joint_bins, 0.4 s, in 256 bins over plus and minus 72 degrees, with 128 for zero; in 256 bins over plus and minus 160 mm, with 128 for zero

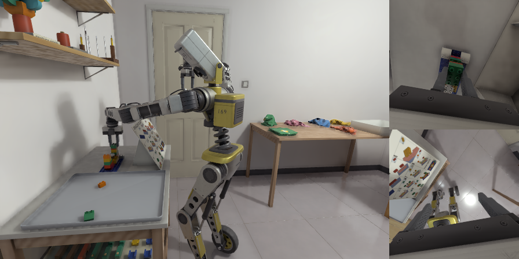R joints 148 46 -111 104 -48 103 -125, 343 -206 465, 0 0 -100, 0 -100 0, 110. L joints 74 28 -77 51 -104 85 -28, 585 259 107, 1 0 -100, -75 -66 0, 30. Torso joints 421. Base. Camera -447 936 503, 52 -82 -25, -84 -54 1

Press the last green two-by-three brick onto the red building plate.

128 129 128 129 128 128 128 255 130 129 128 131 128 130 130 103 129 128 128 128
